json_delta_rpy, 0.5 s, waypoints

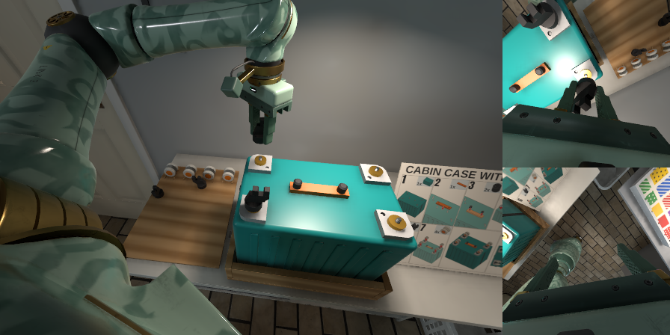R 415 -391 501, 0 0 -100, 0 -100 0, 110. L 450 261 359, 0 0 -100, 25 97 0, 34. Base. Head 38 45. Camera 143 50 624, 56 43 -71, 61 -79 0

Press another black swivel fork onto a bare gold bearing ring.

{"right": {"position": {"x": 0.1, "y": 0.1, "z": -0.1}}, "left": {"position": {"x": 1.3, "y": -1.8, "z": -54.9}, "rotation": {"roll": 0.6, "pitch": -0.8, "yaw": -0.5}, "grip": 0.00}, "base": {"forward": 0.0, "left": 0.1, "turn_left": 0.0}}
